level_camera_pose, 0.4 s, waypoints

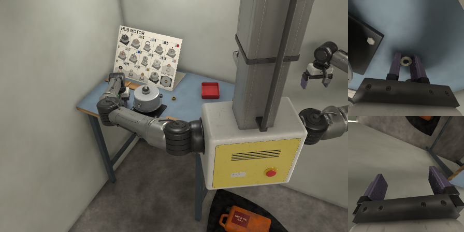R 622 900 1119, 0 100 0, -100 0 -8, 94. L -332 1110 1254, 0 100 0, -100 0 1, 25. Base. Camera 1922, -3 69 72, 100 4 0
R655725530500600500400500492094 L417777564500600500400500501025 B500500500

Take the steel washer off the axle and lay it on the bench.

L417777564500600500400500501040
